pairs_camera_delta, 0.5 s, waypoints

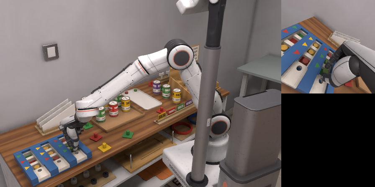R -322 243 1254, -3 89 46, -66 -36 65, 8, tips 22 44 177, 22 83 179, 9 62 99, -14 58 88, -30 57 79. Base. Camera 820, 0 -90 -44

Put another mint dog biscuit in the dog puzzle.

position x=+0 y=+0 z=+3 grip=+1 thumb thumb_x=+0 thumb_y=-1 thumb_z=+0 index index_x=+0 index_y=+1 index_z=+0 middle middle_x=+0 middle_y=+0 middle_z=+0 ring ring_x=+0 ring_y=+0 ring_z=+0 little little_x=+1 little_y=+0 little_z=+0 | base forward=+0 left=+0 turn_left=+0.0
